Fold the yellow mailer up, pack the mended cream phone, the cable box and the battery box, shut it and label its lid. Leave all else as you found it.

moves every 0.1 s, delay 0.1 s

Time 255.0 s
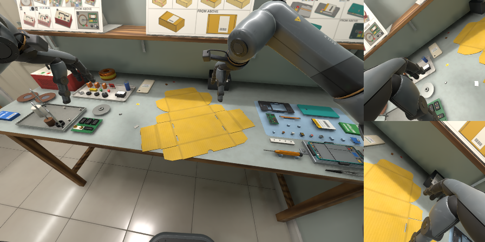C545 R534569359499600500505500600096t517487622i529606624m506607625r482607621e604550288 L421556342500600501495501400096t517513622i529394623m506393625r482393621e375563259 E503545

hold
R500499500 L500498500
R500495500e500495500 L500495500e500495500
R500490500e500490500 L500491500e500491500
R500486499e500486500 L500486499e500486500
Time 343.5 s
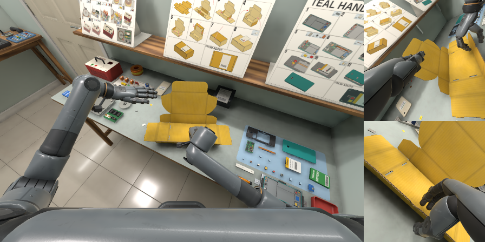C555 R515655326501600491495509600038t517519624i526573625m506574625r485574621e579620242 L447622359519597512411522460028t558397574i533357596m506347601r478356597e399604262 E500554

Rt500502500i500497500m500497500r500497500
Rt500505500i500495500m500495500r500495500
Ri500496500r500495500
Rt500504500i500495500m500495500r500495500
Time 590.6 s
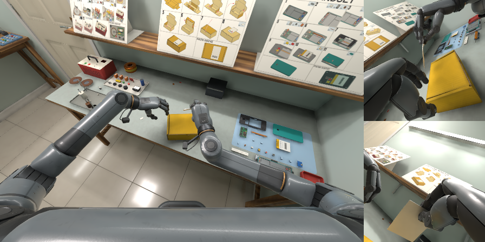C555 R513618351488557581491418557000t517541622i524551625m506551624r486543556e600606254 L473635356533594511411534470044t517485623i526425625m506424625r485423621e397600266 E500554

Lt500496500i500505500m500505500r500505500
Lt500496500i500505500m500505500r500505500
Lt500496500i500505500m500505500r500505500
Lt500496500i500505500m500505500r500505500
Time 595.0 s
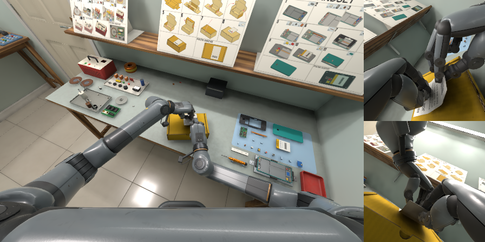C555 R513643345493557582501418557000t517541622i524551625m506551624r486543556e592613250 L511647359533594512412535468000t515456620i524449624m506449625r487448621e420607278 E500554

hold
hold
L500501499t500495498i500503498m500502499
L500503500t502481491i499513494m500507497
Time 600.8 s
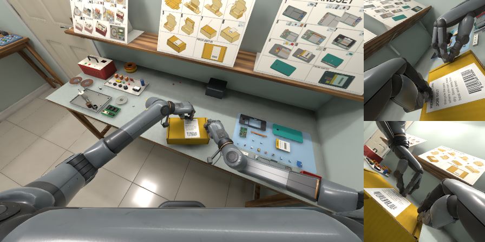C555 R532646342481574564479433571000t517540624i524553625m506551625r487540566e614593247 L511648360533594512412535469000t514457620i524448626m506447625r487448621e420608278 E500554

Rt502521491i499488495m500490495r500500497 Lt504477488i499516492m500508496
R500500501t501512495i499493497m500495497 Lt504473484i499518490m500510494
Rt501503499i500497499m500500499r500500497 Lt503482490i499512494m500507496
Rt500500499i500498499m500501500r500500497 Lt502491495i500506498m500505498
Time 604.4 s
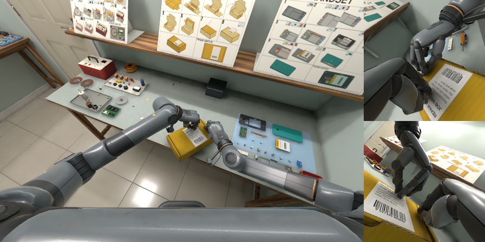C555 R532649343481573565479432570000t516546621i524553626m506551625r487540564e613595248 L515648344516599504404516477000t514459619i524448625m506450624r487448621e419607279 E500554

Lm500496502
hold
L501505502i500501499
L501505508
L501505516i500501499
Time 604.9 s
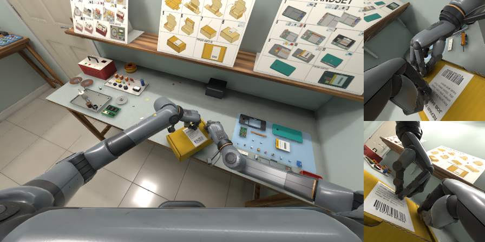C555 R532649343481573566479432570000t516546621i524553626m506551625r487540564e613595248 L515648345516599504404516477000t514460619i524450625m506451624r487448621e420607279 E500554

Rm500496498 L500505520
L500506520
L499506520i500501500
L499506520
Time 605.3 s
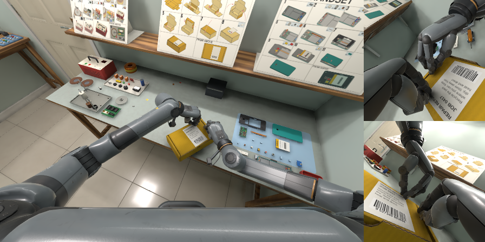C555 R532649343481573566479432570000t516546621i524553626m506551625r487540564e613595248 L516648352516599504404517477000t514460619i524450624m506450624r487448621e422605284 E500554

L499505521m500497502
L500505521
L499505521t502486496i499508497m500504498
L499505519t505472488i499515492m500509495
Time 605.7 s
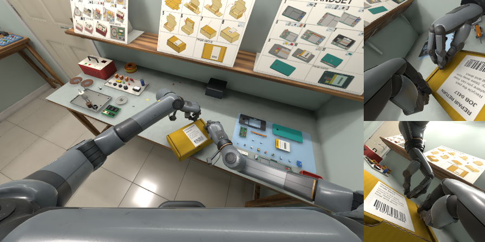C555 R532649343481573566479432570000t516546621i524553626m506551625r487540564e613595248 L516648359516599503404517477000t513461619i524452624m506447626r487448621e426602288 E500554

L500503512t507466482i498520488m500512493
L501500505t507469484
Li499516491
Li499510494m500515492
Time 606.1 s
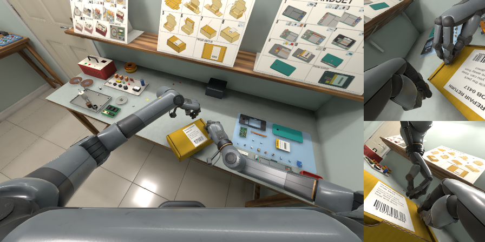C555 R532649343481573566479432570000t516546621i524553626m506551624r487540564e613595248 L516648363516599503404516477000t512451618i523460620m506445626r487448621e429601290 E500554

L500499501t507480489i499507496m500513493
L499490498t506487493i500504498m500511495
L497482492t504493497i500500501m500508496
L495485476t503500500i500496502m500506498
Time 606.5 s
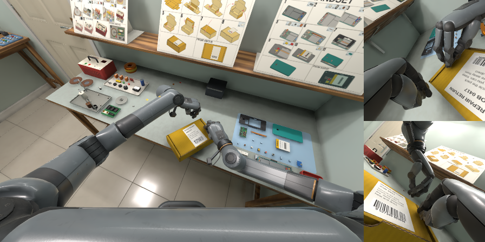C555 R532649343481573566479432570000t516546621i524553626m506551624r487540564e613595248 L516645362516599503404516477000t512451618i523458621m506445626r487448621e428601290 E500554

L493491461t502507502i501493503m500503499
L494495454
L496498454t501506502
L500501454m500502499
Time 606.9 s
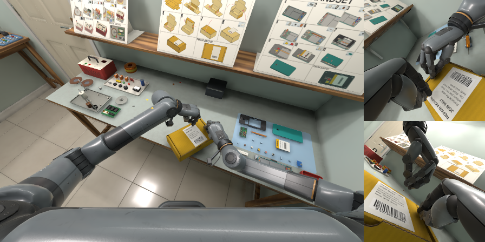C555 R532649343481573566479432570000t516546621i524553626m506551624r487540564e613595248 L514641344516599504404516477000t512454619i523456622m506445626r487448621e418604282 E500554

L504504455t501505501
L505507462i501493502
L504509472t500505501i501493503
L503511485
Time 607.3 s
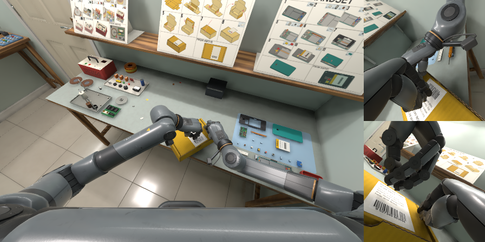C555 R532649343481573566479432570000t516546621i524553626m506551624r487540564e613595248 L515643326516599504404516477000t512454618i523456622m506445626r487448621e412609270 E500554

L501513496
L500509500t500504501
hold
L500501502t500495498i500504499m500503499
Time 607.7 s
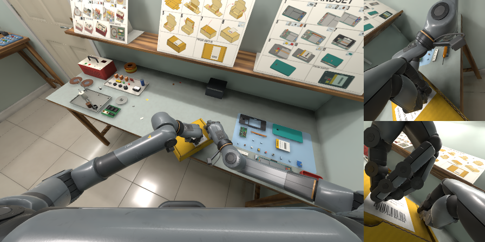C555 R532649343481573566479432570000t516546621i524553626m506551624r487540564e613595248 L515647323516599503404516477000t512459619i524449625m506446626r487448621e412611267 E500554

Lt502481491i499512494m500508496
Lt504469483i498520489m500512494
Lt503476487i499514492m500510495
L500501503t503487493i500504498m500508496
L499502503t503497499i500494504m500508497
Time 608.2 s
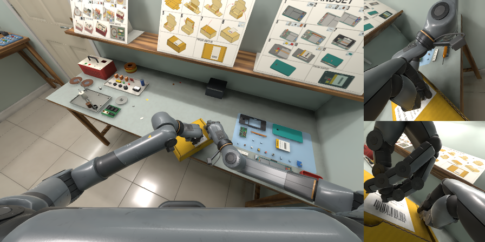C555 R532649343481573566479432570000t516546621i524553626m506551624r487540564e613595248 L515647323516599503404516477000t510449616i523464618m506444627r487448621e412610267 E500554

Lt502505502i501490506m500506498
L500501502t501510504i501489505m500504499
Lt501509503m500503499
hold
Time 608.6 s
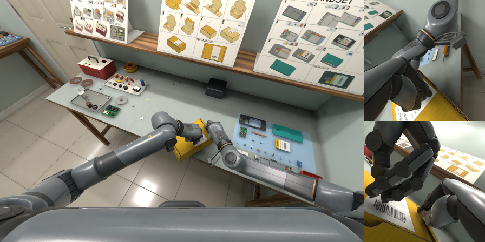C555 R532649343481573566479432570000t516546621i524553626m506551624r487540564e613595248 L515647323516599503404516477000t511453617i523457622m506445627r487448621e412610267 E500554

L499502501
L499504501
L500506501t500496499i500502499m500503499
L500506502t502482492i499511495m500507496
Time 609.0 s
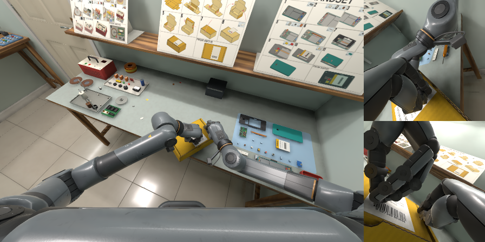C555 R532649343481573566479432570000t516546621i524553626m506551624r487540564e613595248 L515648323515599503404516477000t511459619i524450625m506447626r487448621e412610267 E500554

L500506502t504470484i499518490m500511494
L499507502t504475486i499515492m500509495
Lt503485492i500505497m500507497
L500506502499500500500t503494497i500495503m500506499
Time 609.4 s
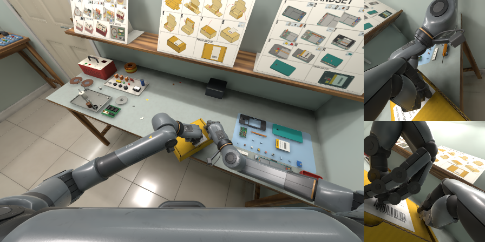C555 R532649343481573566479432570000t516546621i524553626m506551624r487540564e613595248 L515649324516599504404516477000t510452617i523463618m506446625r487448621e413611267 E500554

Lt502502500i501491505m500503500
Lt501509502i501489506m500500502
Lt501508501
hold
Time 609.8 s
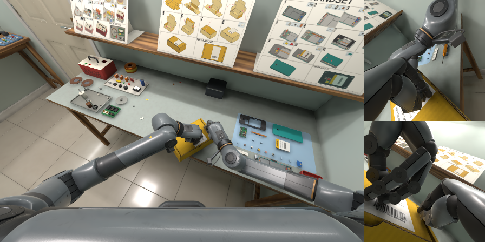C555 R532649343481573566479432570000t516546621i524553626m506551624r487540564e613595248 L515648324516599504404517477000t511455617i523458621m506447625r487448621e413611267 E500554

hold
R501509505 L497507509t501495498i500503498m500500501
R503509510 L496507516t504480492i499512494m500505497
R504509514 L496507521t506468484i499519489m500508495
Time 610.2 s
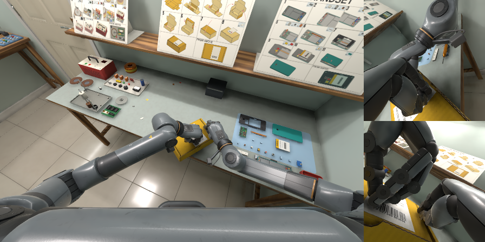C555 R532649343481573565479432570000t516546621i524553626m506551624r487540564e613595249 L516648325517599504404517478000t512460618i524452624m506449625r487448621e413611268 E500554

R505509516 L496508523t504476488i499513493m500506496
R506509515 L497508522t504486493i500506497m500505498
R507509515 L497508521t503496498i500496503m500505500
R506509515 L496508521t503503501i501492504m500503501
